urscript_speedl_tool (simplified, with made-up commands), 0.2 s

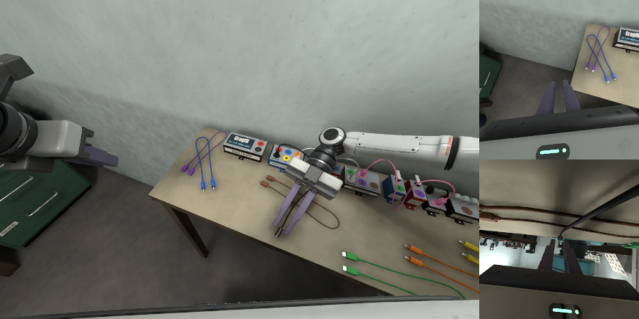R 105 432 152, -56 42 -71, 79 0 -62, 21. L -304 303 252, -2 88 47, 100 1 4, 21. Base. Head -2 50. Camera 1339, 0 76 65, 100 0 0

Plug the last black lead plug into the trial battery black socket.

right: speedl(in_tool([0.028, -0.003, 0.023, 0.00, 0.00, 0.00]), a=5)
right: rq_move(214)
left: speedl(in_tool([0.000, 0.000, 0.000, 0.00, 0.00, 0.00]), a=5)
left: rq_move(214)
set_base([0.000, 0.000, 0.00])
set_head([0.00, 0.00])
